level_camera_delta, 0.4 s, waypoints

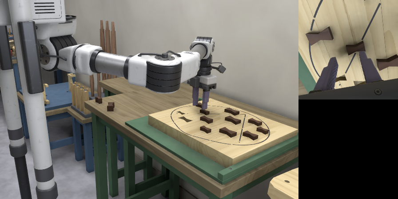R 197 398 1104, -1 100 0, 56 0 -83, 41. Base. Camera 485, 0 33 95, 100 0 0

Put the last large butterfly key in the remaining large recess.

R403494546500517499507 B500500500
